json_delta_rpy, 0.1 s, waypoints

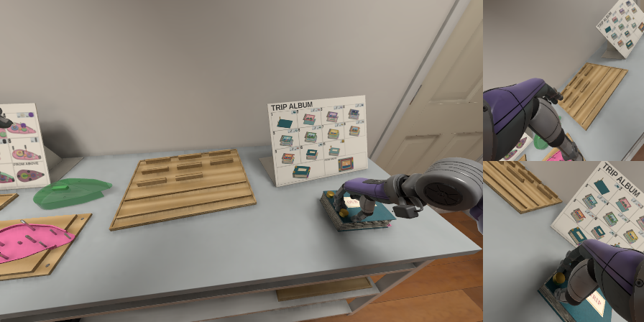R 524 -228 62, 0 -1 -100, 85 52 -1, 24, tips 13 26 124, 25 67 125, 7 63 124, -10 44 56. L 290 380 362, 0 0 -100, -100 0 0, 96, tips 15 12 123, 21 -106 124, 4 -106 125, -13 -107 122. Base. Head 9 36. Camera 188 14 452, 79 13 -59, 16 -99 0

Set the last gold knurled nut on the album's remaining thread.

{"right": {"position": {"x": 2.0, "y": 0.3, "z": 0.0}, "rotation": {"roll": 0.4, "pitch": -0.2, "yaw": 44.0}, "grip": 0.24, "thumb": {"thumb_x": 0.1, "thumb_y": 0.6, "thumb_z": 0.0}, "index": {"index_x": -0.5, "index_y": -1.8, "index_z": -0.6}, "middle": {"middle_x": 0.0, "middle_y": -0.3, "middle_z": 0.0}, "ring": {"ring_x": 0.1, "ring_y": -0.2, "ring_z": 0.0}}, "left": {"position": {"x": -0.4, "y": -0.2, "z": 0.3}, "rotation": {"roll": -0.1, "pitch": 0.1, "yaw": 0.0}}, "base": {"forward": -0.2, "left": -0.7, "turn_left": 0.0}, "head": {"pan": -0.1, "tilt": 0.0}}
